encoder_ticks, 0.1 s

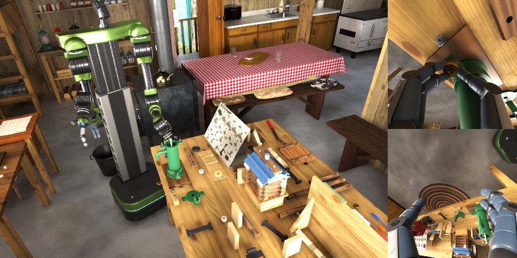R joints 17 13 134 -13 -95 -156, 522 -370 370, 29 0 -96, -69 69 -21, 106, tips 0 -62 145, 12 61 146, -12 61 146. L joints -20 18 77 -26 -63 -125, 625 51 85, 6 -12 -99, 89 45 0, 17, tips 0 17 144, 12 -21 147, -12 -13 145. Torso joints 719. Base. Camera 1888 -595 1190, -70 47 -54, 59 81 -7
2241,2196,3571,1897,971,269,106,0,-62,145,12,61,146,-12,61,146,1816,2255,2920,1747,1328,627,17,0,17,144,12,-21,147,-12,-13,145,719,0,0,2048

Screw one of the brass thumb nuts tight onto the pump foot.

2240,2196,3571,1896,972,270,106,0,-63,145,12,61,146,-12,61,146,1817,2252,2924,1745,1323,630,2,0,8,141,12,-8,143,-12,-9,144,719,0,0,2048
